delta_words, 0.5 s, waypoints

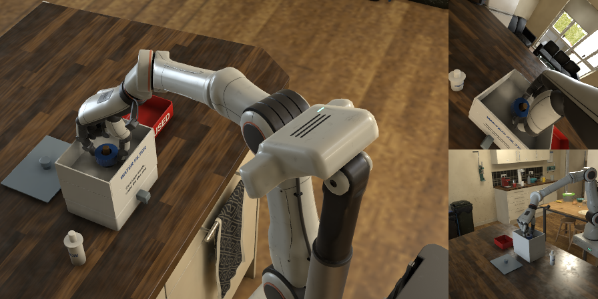R -282 1122 1097, 1 100 1, -97 0 24, 30, tips 22 32 177, 21 102 178, 9 64 89, -14 60 80, -31 59 73. Base. Camera 1279, 0 71 70, 100 0 0

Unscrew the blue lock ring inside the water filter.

R right 0 tipnear 1 ccw 43 close 15t500518496i503479496m500500500r500500500l501500500 B500500500
